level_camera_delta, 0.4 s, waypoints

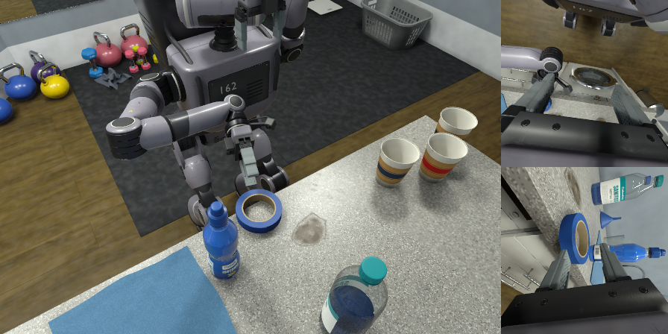R -3 657 545, 24 28 -93, 8 -96 -27, 50. L 21 429 803, 0 100 0, 85 0 53, 94. Camera 1618, -1 75 66, 100 1 0

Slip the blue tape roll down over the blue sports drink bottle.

R500533502474500494500 L500500500
